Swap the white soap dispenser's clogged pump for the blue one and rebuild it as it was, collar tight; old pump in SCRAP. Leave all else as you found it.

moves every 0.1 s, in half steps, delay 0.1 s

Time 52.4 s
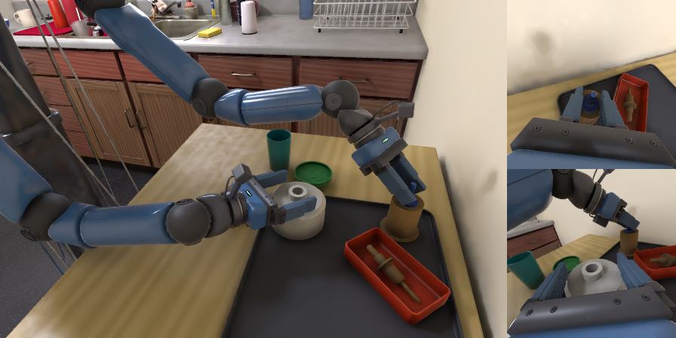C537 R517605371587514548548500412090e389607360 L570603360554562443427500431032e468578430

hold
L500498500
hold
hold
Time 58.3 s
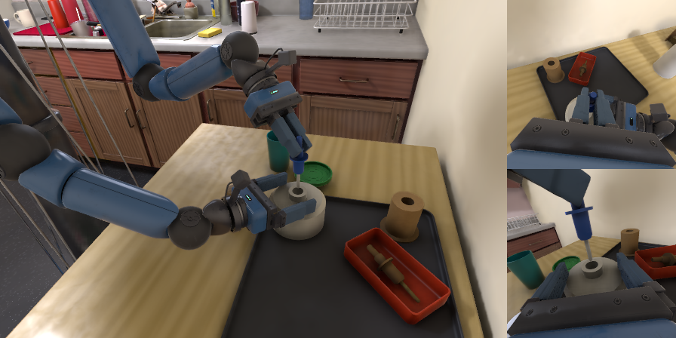C537 R517606371587510548548500412090e396567359 L518582369546561436419500441014e428573447

L504552497500502500500
L504558497
L506550499
L506540499
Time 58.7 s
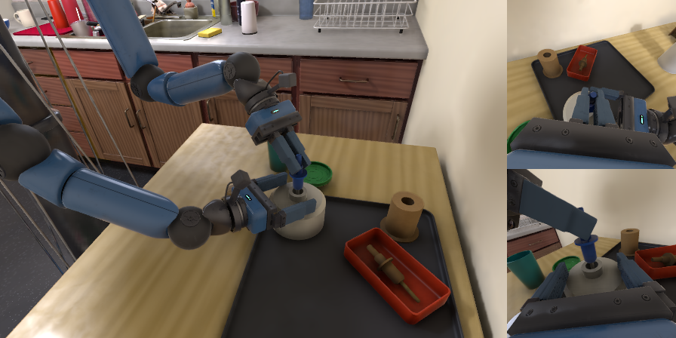C537 R517606371587510548548500412090e396567359 L518593368546561435418500442014e426574449

L504536499
L504534499
L506532497
L506528497
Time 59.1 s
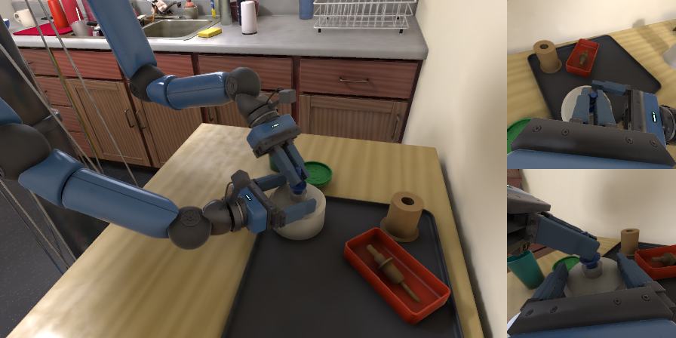C537 R517606371587510548548500412090e396567359 L518600369546561435418500442014e425574450

L504518499
L504508499
hold
hold
L506506497
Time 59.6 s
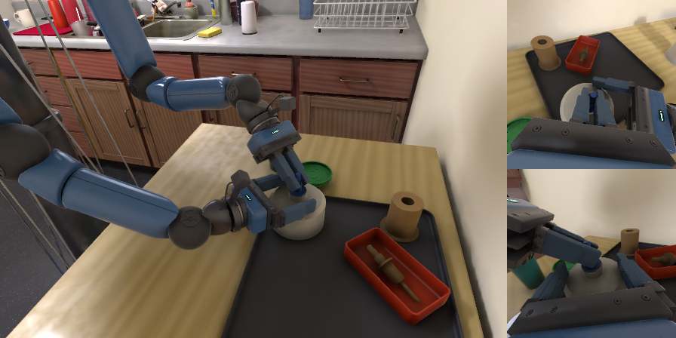C537 R517606371587510548548500412090e396567359 L518602368546561435419500442014e425574450

L506510497
L504512499
L504514499
L504516499502500502500
hold
L504514499
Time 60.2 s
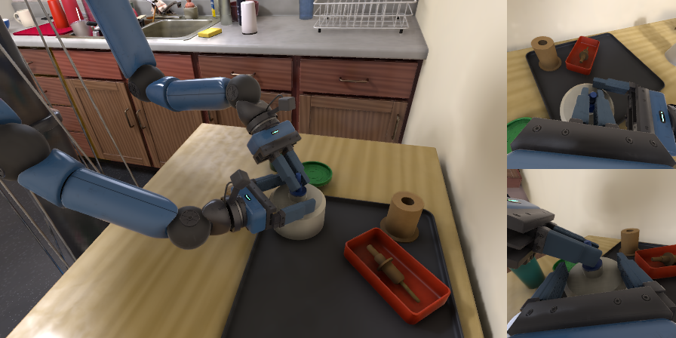C537 R517606371587510548548500412090e396567359 L518602368546561435419500442014e425574450

L504510499
L504508499
L504506499
hold
hold
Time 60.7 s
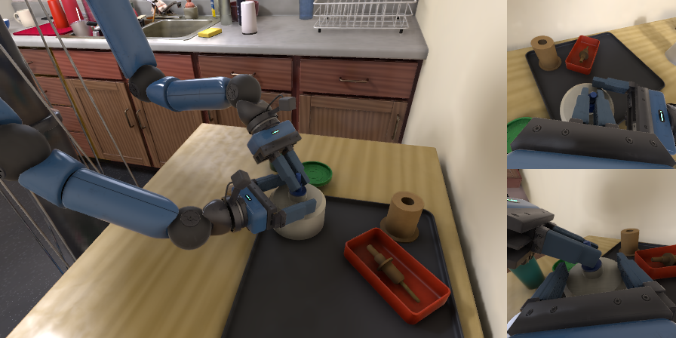C537 R517606371587510548548500412090e396567359 L518602369546561436419500442014e425574450

L506506497500500502519
hold
hold
hold
hold
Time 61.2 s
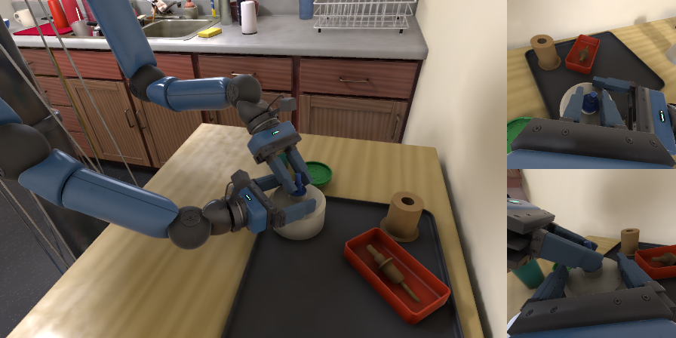C537 R517606371587510548548500412090e396567359 L518602368545562436419500442033e425574450

L504502499
hold
hold
hold
L497484510
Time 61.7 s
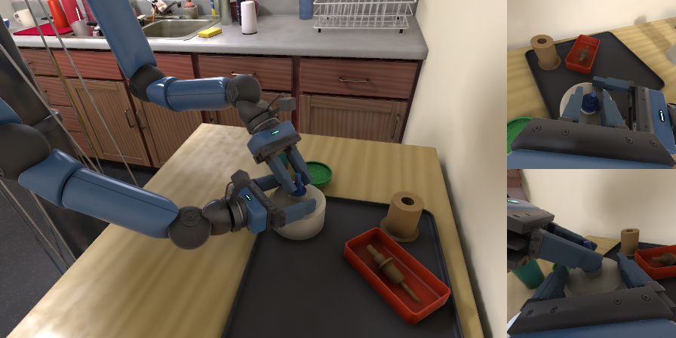C537 R517606371587510548548500412090e396567359 L518602369546561436419500442033e425574450

L487464524502500500527
L475460536511502505500
L465466541520504511500
L460482546533506516500
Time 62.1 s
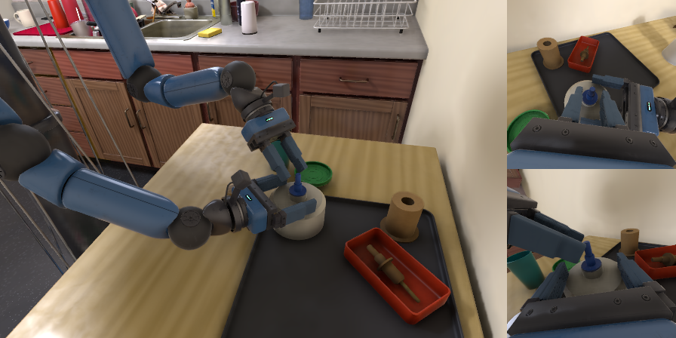C537 R517606371587510548548500413090e396567359 L513594375544566439418501443047e422575452

L456498549541508520500
L454506549544508524500
L454514549544510526500
L456528549542510526500
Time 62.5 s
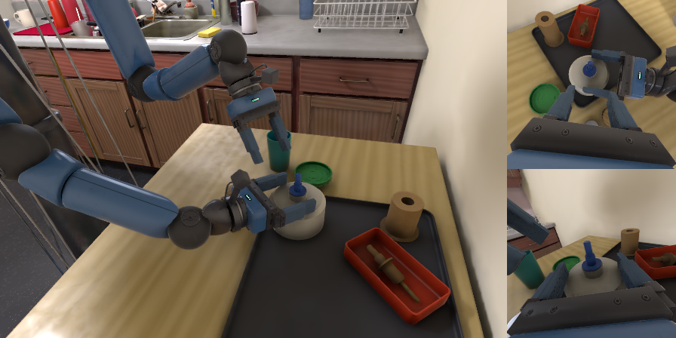C537 R517606371587510548548500412090e396567359 L502593386529586459414505448060e425574450

L458546546542510526500
L463570542542512526500
L469584535540512525500
L478574527531508522500
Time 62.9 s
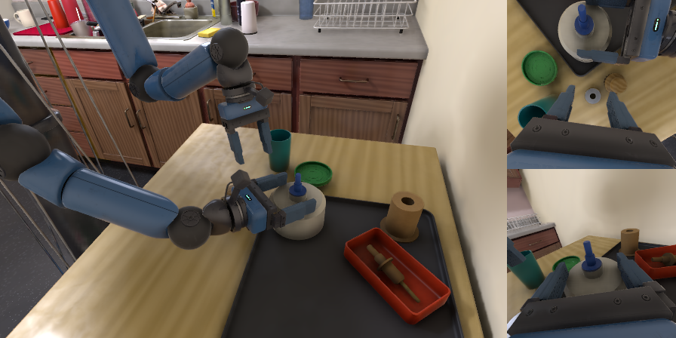C537 R517606371587510548548500412090e396567359 L492605396510599487410503457060e426574447

L486554518520506515500
L495530509511504508500
hold
hold
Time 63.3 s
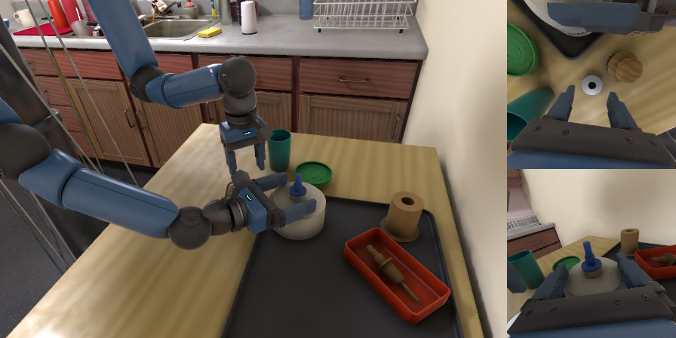C537 R517606371587510548548500412090e396567359 L489614400500600500408500461060e427573446

L504522497
L506544497
L504552497500498500500
L504548497
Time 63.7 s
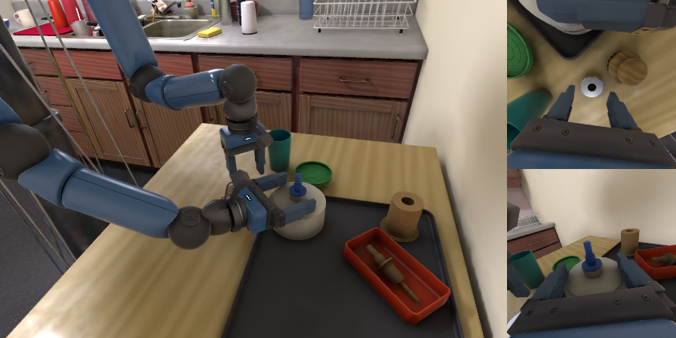C537 R517606371587510548548500412090e396567359 L489620400500600500408500461060e426574447

L504542497
L506532499
L506520499
L504510499
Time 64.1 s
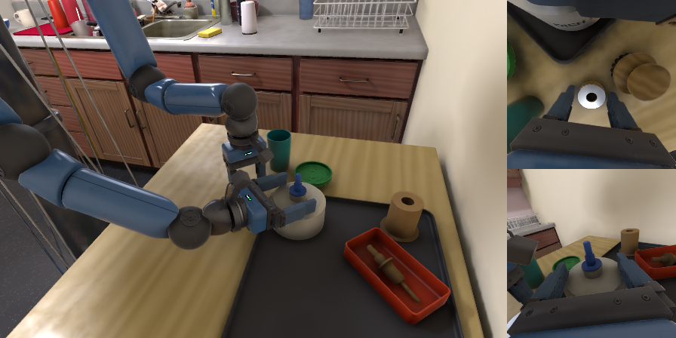C537 R517606371587510548548500412090e396567359 L489628400500600500408500460060e426574447

hold
hold
L504502497500500500475
hold
hold
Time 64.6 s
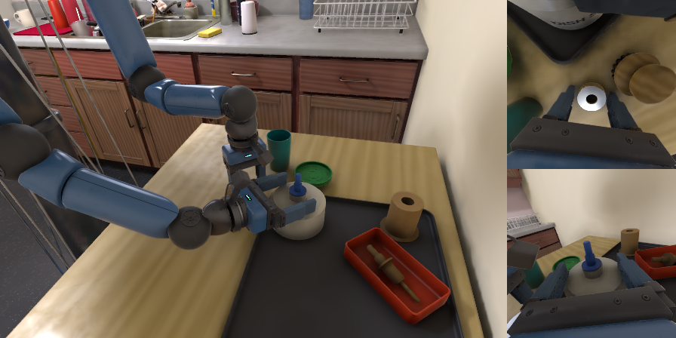C537 R517606371587510548548500412090e396567359 L489628399500600500408500460060e425574447

hold
hold
hold
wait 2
L506480499
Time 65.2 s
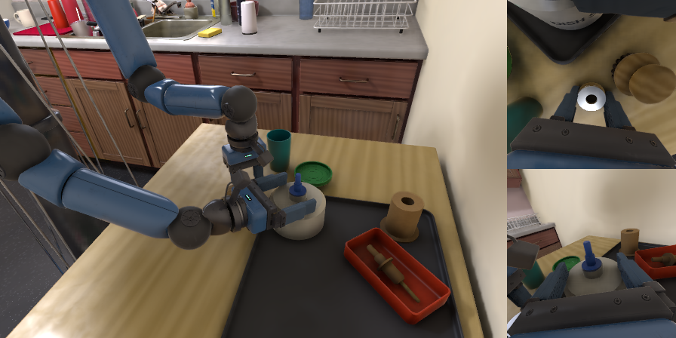C537 R517606371587510548548500412090e396567359 L489628399500600500408500460047e425574447

L506454499
L508434497495498495500
L509422495490496489500
L509412493488496486500
